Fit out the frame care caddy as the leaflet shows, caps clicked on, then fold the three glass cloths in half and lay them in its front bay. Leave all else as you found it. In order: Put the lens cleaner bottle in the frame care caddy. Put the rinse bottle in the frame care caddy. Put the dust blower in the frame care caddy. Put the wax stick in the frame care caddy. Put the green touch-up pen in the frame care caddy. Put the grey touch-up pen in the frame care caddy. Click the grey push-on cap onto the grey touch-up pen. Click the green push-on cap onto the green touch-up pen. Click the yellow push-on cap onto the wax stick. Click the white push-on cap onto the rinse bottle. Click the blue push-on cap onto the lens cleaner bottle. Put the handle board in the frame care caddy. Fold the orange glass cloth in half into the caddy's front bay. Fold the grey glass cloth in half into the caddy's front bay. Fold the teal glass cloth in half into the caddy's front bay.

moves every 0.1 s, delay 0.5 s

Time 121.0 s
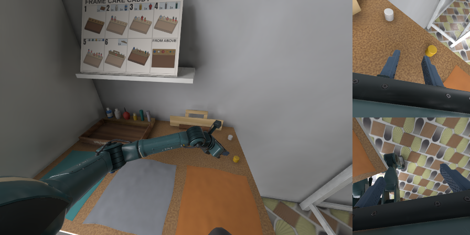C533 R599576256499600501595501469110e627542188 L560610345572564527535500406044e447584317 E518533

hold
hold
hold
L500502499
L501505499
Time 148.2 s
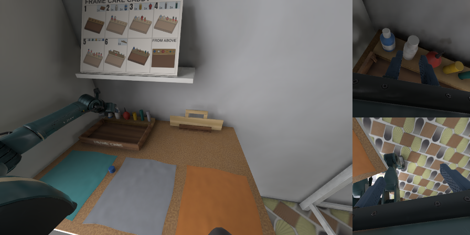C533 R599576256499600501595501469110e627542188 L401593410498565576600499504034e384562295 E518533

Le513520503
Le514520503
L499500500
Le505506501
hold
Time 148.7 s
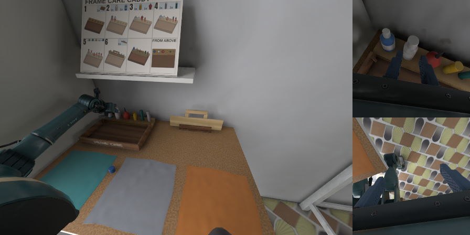C533 R599576256499600501595501469110e627542188 L401593410498565576600499504034e389572296 E518533

hold
hold
L507501494500503500506
L515502487500507500500
L523503480500511500500
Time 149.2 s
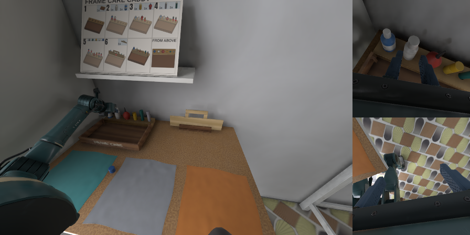C533 R599576256499600501595501469110e627542188 L401593410498565576600499504034e393578296 E518533

L528503475500514500500
L531504472500515500500
L531504472500515500500
L531505471500516500500
L531505471500516500500
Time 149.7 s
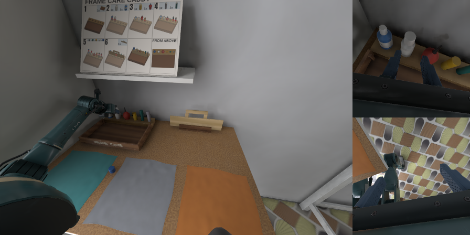C533 R599576256499600501595501469110e627542188 L405594406503565576600499497040e390579292 E518533

L531505471500515500500
L531504471500515500500e495503486
L530504471500516500500
L529505470500516500500
L523506468500515500500
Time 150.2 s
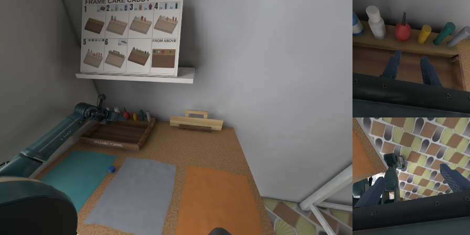C533 R599576256499600501595501469110e627542188 L421596391524564573595500469040e383578281 E518533

L515506467499515500500
L505507464499515500500
L498508462500515500500
L493509460500515500500
L492509461499514500500
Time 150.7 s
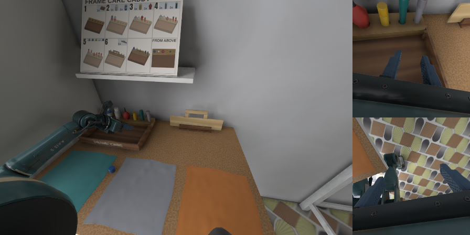C533 R599576256499600501595501469110e627542188 L438598373544564563581500442040e380579273 E518533

L492509460499514500500
L491509459499515500500
L490510458499515500500
L490511458500514500500
L492512466500511500500
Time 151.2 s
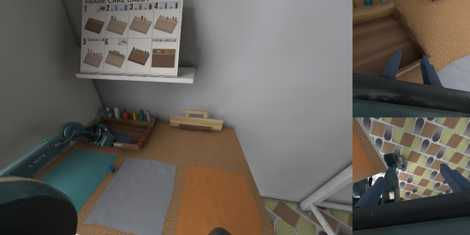C533 R599576256499600501595501469110e627542188 L438602355558564550565501424040e379583257 E518533

L495511477499508500500
L497511487
L498511493
L499507496
hold
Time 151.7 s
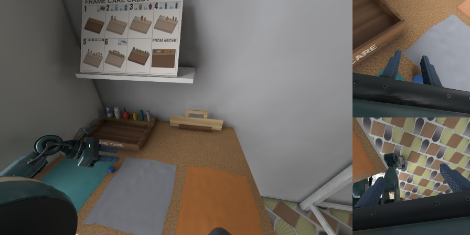C533 R599576256499600501595501469110e627542188 L433607332569564534543501410040e382587241 E518533

hold
hold
L499502500500501500500
L499504500
L499505501
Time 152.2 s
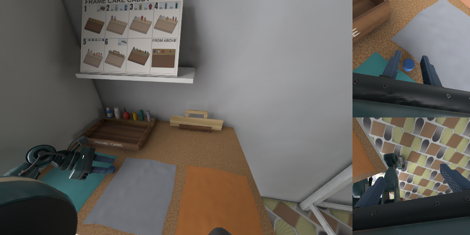C533 R599576256499600501595501469110e627542188 L431611327571564530538500408040e383588237 E518533

L498505501
L498505500
L498505500
L498505500
L499505500
hold
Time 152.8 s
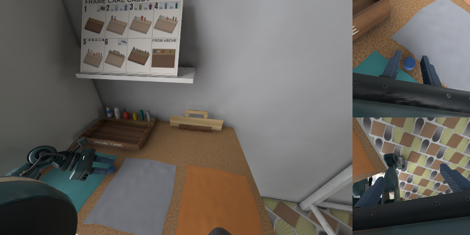C533 R599576256499600501595501469110e627542188 L431613327571564529538500407040e383588237 E518533

hold
hold
L499500500500500500460
hold
L500500500
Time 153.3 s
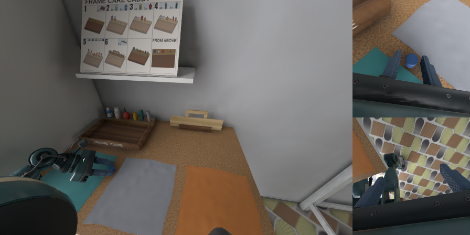C533 R599576256499600501595501469110e627542188 L430616327571564529538500407040e384588237 E518533

hold
hold
hold
hold
hold
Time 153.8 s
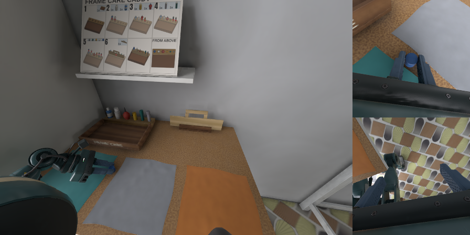C533 R599576256499600501595501469110e627542188 L430616327571564529538500407023e384588237 E518533

L502492501
L504483503
L507476507
L509473512500499500500
L510475522500494500500
L512481532500489500500
L512486539501487500500
L511489541501486500500
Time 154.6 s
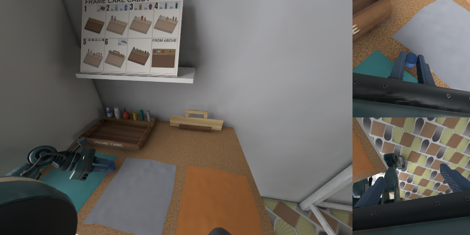C533 R599576256499600501595501469110e627542188 L431611328571564529538500407023e382587240 E518533

L510490541501486500500
L511491541501486499500
L511491542500486499500
L509492541500486500500
L505492538501486500500
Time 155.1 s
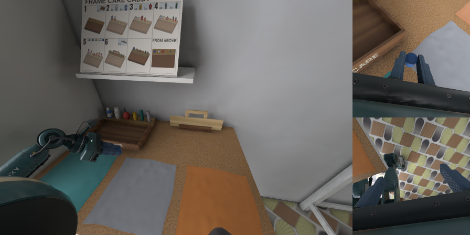C533 R599576256499600501595501469110e627542188 L437600344565565539552500414023e378582255 E518533

L499492534501485500500
L491494531501485500500
L484495529501484500500
L476496526500484500500
L471497523500484500500
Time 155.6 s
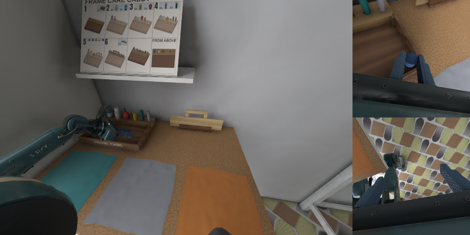C533 R599576256499600501595501469110e627542188 L443595366553565554572500430023e376571273 E518533

L469498520500484500500
L468497520500484500500
L468497520500484500500
L468497520501484501500
L468497519501484501500
